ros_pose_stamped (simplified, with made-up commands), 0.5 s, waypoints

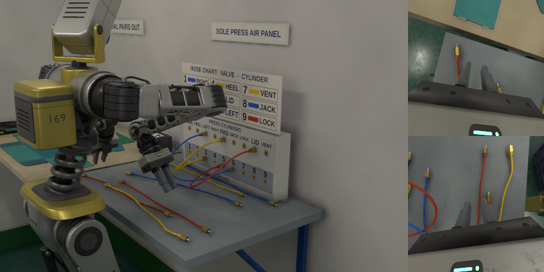R 286 -82 83, 15 -56 -81, -96 -26 1, 24. L 263 358 72, 7 52 -85, 100 -1 8, 24. Base. Camera -528 -1244 617, 61 75 -25, 77 -63 1
right_pose: {position: {x: 0.2860, y: -0.0820, z: 0.0829}, orientation: {x: 0.758, y: -0.577, z: 0.241, w: 0.188}}
right_gripper: {position: 0.0244}
left_pose: {position: {x: 0.2634, y: 0.3575, z: 0.0717}, orientation: {x: -0.675, y: -0.687, z: -0.218, w: 0.161}}
left_gripper: {position: 0.0242}
base: {forward: 0.0000, left: 0.0000, turn_left: 0.000}

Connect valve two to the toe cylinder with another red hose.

right_pose: {position: {x: 0.2561, y: -0.0944, z: 0.0481}, orientation: {x: 0.695, y: -0.649, z: 0.227, w: 0.211}}
left_pose: {position: {x: 0.2155, y: 0.3821, z: 0.0473}, orientation: {x: -0.591, y: -0.745, z: -0.192, w: 0.241}}
base: {forward: 0.0001, left: 0.0000, turn_left: 0.000}
